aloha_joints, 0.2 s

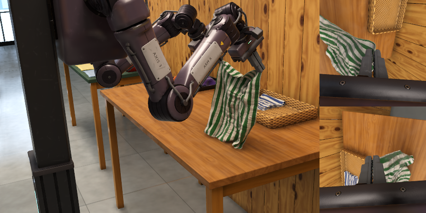R joints 18 6 -20 111 -19 -94 -62, 566 -102 312, 56 -1 -83, -81 -19 -55, 2. L joints 12 5 -11 116 -41 -90 -37, 552 126 309, 61 -1 -79, 79 -1 61, 3. Torso joints 880. Base. Camera -193 -1099 588, 36 88 -30, 92 -39 -6
[0.215, 0.092, -0.195, 2.028, -0.721, -1.566, -0.646, 0.03, 0.306, 0.098, -0.348, 1.942, -0.329, -1.643, -1.078, 0.02, 0.880, 0.000, 0.000, 0.000]

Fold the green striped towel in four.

[0.237, 0.082, -0.169, 2.052, -0.727, -1.564, -0.665, 0.04, 0.327, 0.144, -0.405, 1.990, -0.216, -1.627, -1.065, 0.02, 0.880, 0.000, 0.000, 0.000]
